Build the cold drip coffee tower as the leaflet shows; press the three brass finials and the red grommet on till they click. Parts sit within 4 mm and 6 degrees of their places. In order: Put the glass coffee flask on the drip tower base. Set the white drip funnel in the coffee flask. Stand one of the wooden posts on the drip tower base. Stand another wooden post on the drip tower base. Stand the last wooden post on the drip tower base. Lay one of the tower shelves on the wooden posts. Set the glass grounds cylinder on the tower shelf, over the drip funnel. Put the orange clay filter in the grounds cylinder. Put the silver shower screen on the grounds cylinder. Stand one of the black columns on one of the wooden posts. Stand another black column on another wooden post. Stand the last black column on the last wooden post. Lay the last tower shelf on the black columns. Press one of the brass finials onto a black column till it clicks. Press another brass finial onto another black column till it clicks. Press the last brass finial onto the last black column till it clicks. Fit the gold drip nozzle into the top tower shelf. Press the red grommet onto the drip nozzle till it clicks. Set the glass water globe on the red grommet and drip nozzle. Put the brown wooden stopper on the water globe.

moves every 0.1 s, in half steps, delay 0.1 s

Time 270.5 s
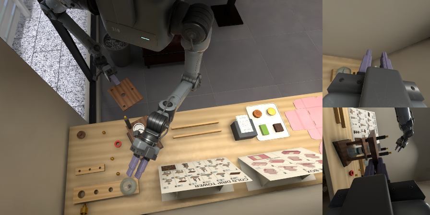C564 R440727395561500421500400500012e358662474 L474680266459528413424437516026e538700386

R568428448498504499500
R567434439498504499500
R561434431499504497500
R553434424498504499500
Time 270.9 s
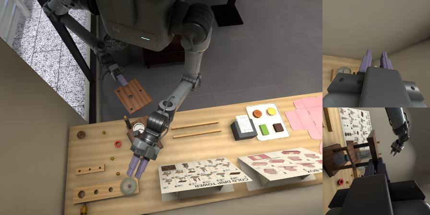C564 R454712383559500419500400500012e359665473 L474680266459528413424437516026e538700386

R540436418498506499500
R530438411498508499500
R521444404498508499500
R515456402499508497500
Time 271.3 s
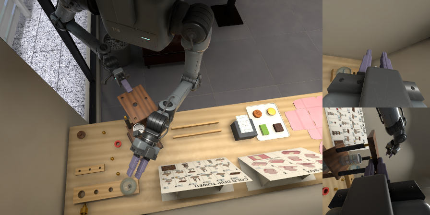C564 R463698364554500416501400500012e366675468 L474680266459528413424437516026e538700386

R511496411499508497500
R508538427
R505556456
R501554482
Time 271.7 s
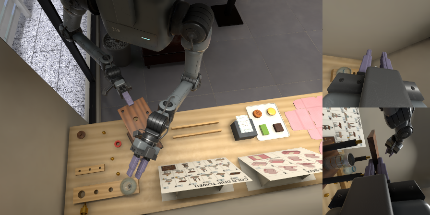C564 R465700346551500414500400500012e374685458 L474680266459528413424437516026e538700386

R499534497
hold
hold
hold
R502506501
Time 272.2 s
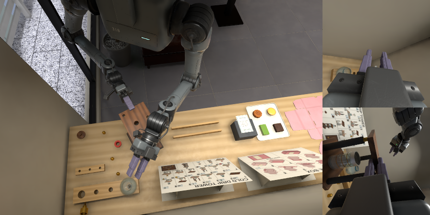C564 R465706345551500414500400500012e376687456 L474680266459528413424437516026e538700386

R502512501
R500516500498502499500
R500516500
R500512500
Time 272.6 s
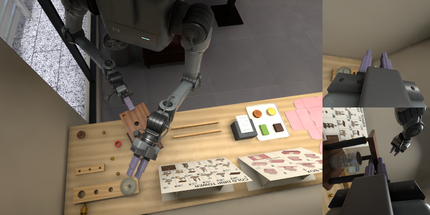C564 R465708345550499414500400501012e377688456 L474680266459528413424437516026e538700386

R501502498500500500500
hold
hold
hold
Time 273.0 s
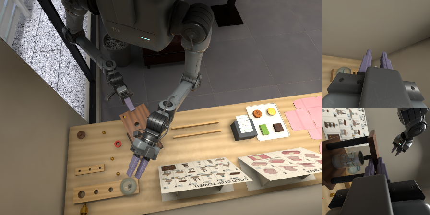C564 R465709345550500414500400500012e378688456 L474680266459528413424437516026e538700386

hold
R500510500
R500522500
R500516500
R500504500
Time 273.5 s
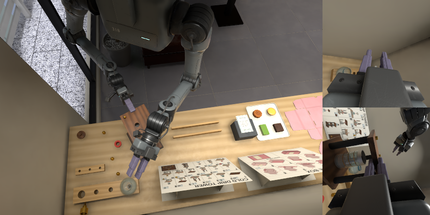C564 R465712345550500414500400500012e378688456 L474680266459528413424437516026e538700386

hold
hold
R500504500502500501514
hold
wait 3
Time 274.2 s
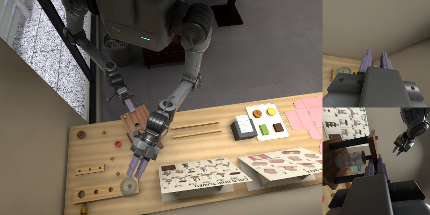C564 R466712345550500414500400500013e378688456 L474680266459528413424437516026e538700386

hold
R500498500
hold
hold
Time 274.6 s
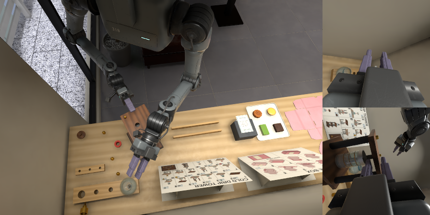C564 R465712345550500414500400500026e378688456 L474680266459528413424437516026e538700386

hold
R487500521
R472502544
R456508555
R449516551
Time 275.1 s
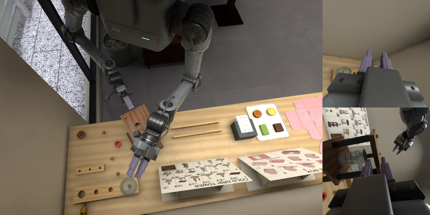C564 R463713350550500414500400500026e375686459 L474680266459528413424437516026e538700386

R449526524508504494500
R454536494520510489512e488490505
R465536477527514487500e499500497
R475532471529514486500
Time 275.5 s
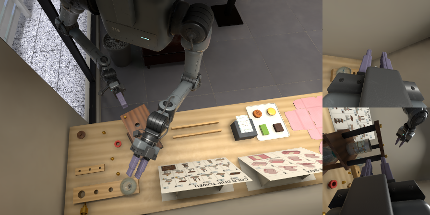C564 R452718356547505412496400492026e370680464 L474680266459528413424437516026e538700386

R478534468532516485500
R476538461534516485500
R477540453531516487500
R477542447531516487500
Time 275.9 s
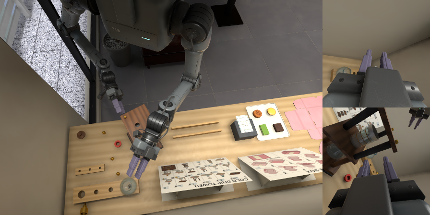C564 R446726348539521410483406471038e372682462 L474680266459528413424437516026e538700386

R477544445532516485500
R477544447534514485500
R476542449534514485500
R476542449532516485500
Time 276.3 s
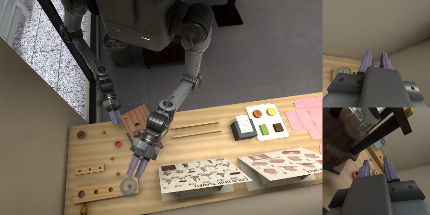C564 R441736337532538413468418452038e375687455 L474680266459528413424437516026e538700386

R480542450531516487500
R481540452531514487500
R479538452534514485500
R479536454534516485500
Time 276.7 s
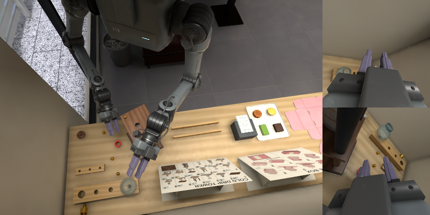C564 R436745326527555421453436439038e378691445 L474680266459528413424437516026e538700386

R483536455532516485500
R484536457532514485500
R483534459534514485500
R485532462534514485500
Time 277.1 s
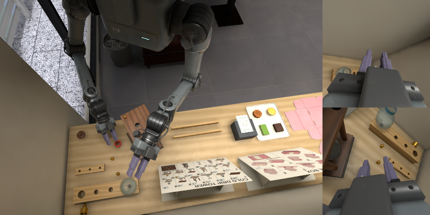C564 R432753316526570433439458432038e382693432 L474680266459528413424437516026e538700386

R487532467532516485500
R490530472531516487500
R492528479533514487500
R492530479531514487500
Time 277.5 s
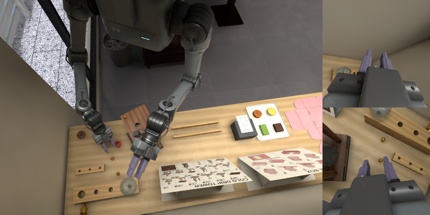C564 R429760308528581449428483433038e388694418 L474680266459528413424437516026e538700386

R490552470522510490500
R488572465512504495500
R489570474505502497500
R493554487
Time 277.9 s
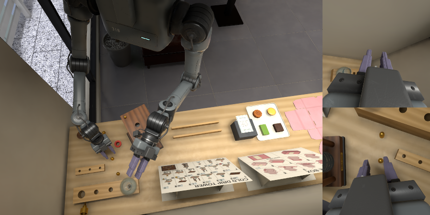C564 R427771302531587461422499437038e394691403 L474680266459528413424437516026e538700386

R497530497
R498510499
hold
hold
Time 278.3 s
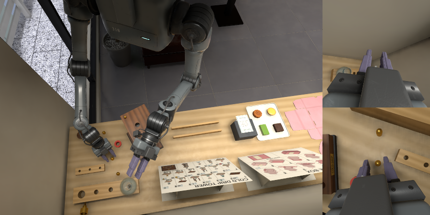C564 R426779300532587461422500437038e397690398 L474680266459528413424437516026e538700386

hold
hold
R502500501
hold
hold
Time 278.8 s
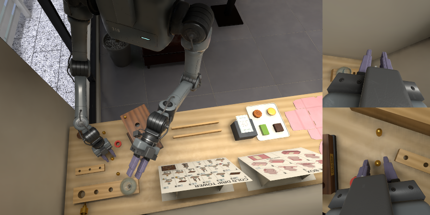C564 R426779300531587461422500437038e397690398 L474680266459528413424437516026e538700386

hold
R501520498
R499540496
R499544496
R501538498
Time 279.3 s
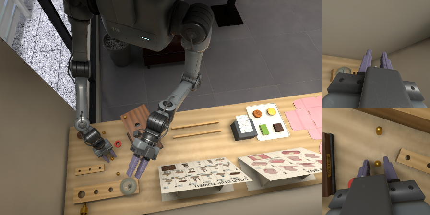C564 R426783300531587461422500437038e399689395 L474680266459528413424437516026e538700386

R499522502
R500506500
hold
R500500500499500502471
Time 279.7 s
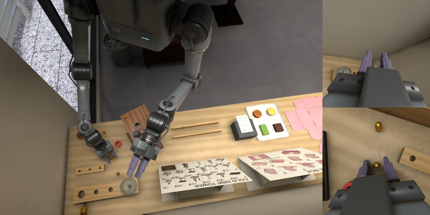C564 R426788299532587461422500437038e401687391 L474680266459528413424437516026e538700386

hold
R499500502500500500500
hold
hold
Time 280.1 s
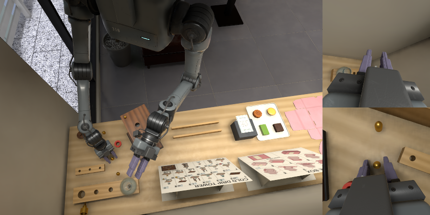C564 R426788300531587461422500437038e401687391 L474680266459528413424437516026e538700386

hold
hold
hold
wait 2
R501478498
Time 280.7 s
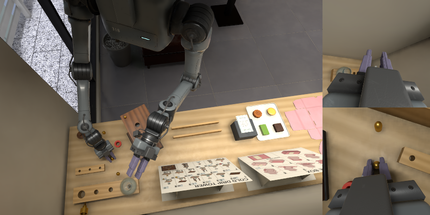C564 R426788300531587461422500437019e401687391 L474680266459528413424437516026e538700386

R501454498
R499432502
R499418502
R500410500
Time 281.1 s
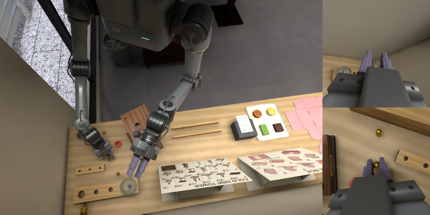C564 R427777300531587461422499438019e397690397 L474680266459528413424437516026e538700386

R501410498
R500424500
R500440500
R500468500
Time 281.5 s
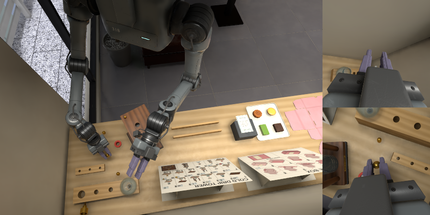C564 R426759300531587461422499437019e393691403 L474680266459528413424437516026e538700386

R501490498
hold
hold
hold
B501496507
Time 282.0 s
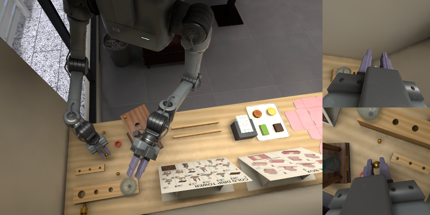C564 R426756299531587461422500437019e393691403 L474680266459528413424437516026e538700386

B503490520
B505482535
B507475548
B510469558
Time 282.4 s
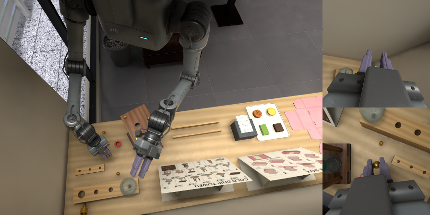C564 R429756297533587463426500433019e390691398 L479680267464528411424437511026e536700390

B511466566
B512464571
B513463572
B512463570
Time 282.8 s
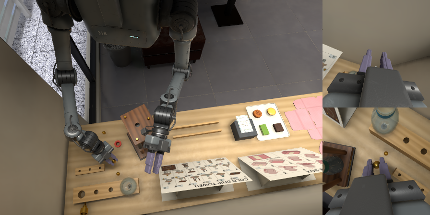C564 R439756290540587470440500420019e380691382 L493680270482528406423437496026e526700402

B511466566
B510470559
B508476548
B506482536
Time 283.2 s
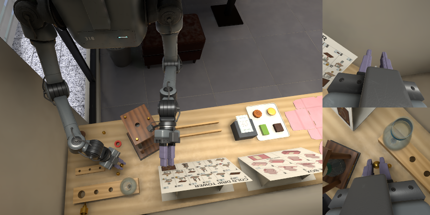C564 R450756285545587479457500409019e374691363 L507680277501528404425436481026e513700412

B503489522
hold
hold
hold
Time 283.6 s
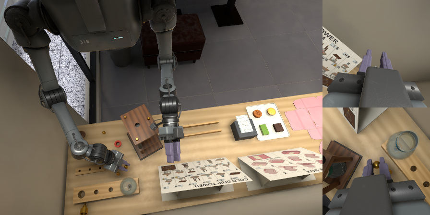C564 R455756284546587482464500407019e373691356 L512680280508528404427436475026e508700415

hold
hold
hold
R503496499
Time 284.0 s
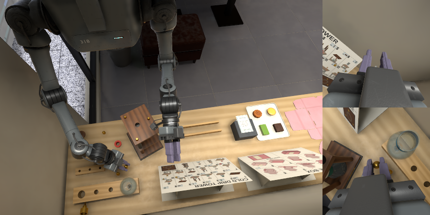C564 R455756284547587482464500407019e374691356 L512680280508528404427437475026e508700415

R513470493
R523444488498502499500
R531436482496512492500
R535440481492520485500
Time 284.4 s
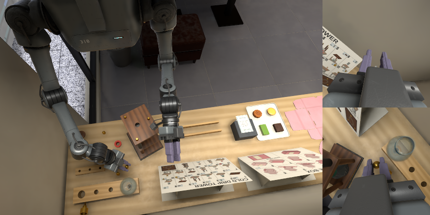C564 R457750283547586481464499407019e375690355 L512680280508528404427437475026e508700415

R541440481489524482500
R547430477487526481500
R549422477488528479500
R546418485488528479500
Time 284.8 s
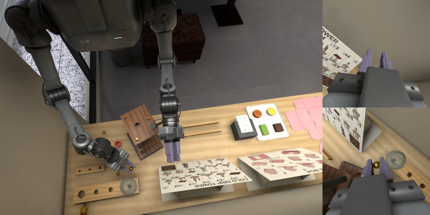C564 R466736278552578466448498415019e377692359 L512680280508528404427437475026e508700415

R540422500488528484500
R533426514491526487500
R522432532503526497500
R511438547512528508500
